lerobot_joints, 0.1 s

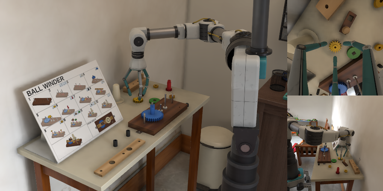R joints 82 67 -82 90 -95 87 24, 535 -385 36, 0 0 -100, -100 4 0, 65, tips 0 -39 200, 33 19 200, -34 19 200. Torso joints 300. Base. Camera 63 1324 869, 23 -88 -43, -97 -25 1
{"j1.pos": 81.8, "j2.pos": 67.3, "j3.pos": -81.7, "j4.pos": 89.7, "j5.pos": -95.3, "j6.pos": 86.9, "j7.pos": 24.4, "grip.pos": 37, "thumb_x.pos": 0.0, "thumb_y.pos": -38.6, "thumb_z.pos": 199.8, "index_x.pos": 33.2, "index_y.pos": 19.4, "index_z.pos": 199.8, "middle_x.pos": -33.7, "middle_y.pos": 19.5, "middle_z.pos": 200.1, "t1.pos": 300.1, "forward.pos": 0.0, "left.pos": 0.0, "turn_left.pos": 0.0}

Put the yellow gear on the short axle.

{"j1.pos": 81.0, "j2.pos": 67.1, "j3.pos": -82.0, "j4.pos": 89.3, "j5.pos": -95.6, "j6.pos": 85.8, "j7.pos": 24.3, "grip.pos": 37, "thumb_x.pos": 0.0, "thumb_y.pos": -38.8, "thumb_z.pos": 199.8, "index_x.pos": 33.6, "index_y.pos": 19.5, "index_z.pos": 199.8, "middle_x.pos": -34.0, "middle_y.pos": 19.7, "middle_z.pos": 200.2, "t1.pos": 300.1, "forward.pos": -0.1, "left.pos": 0.0, "turn_left.pos": 0.0}
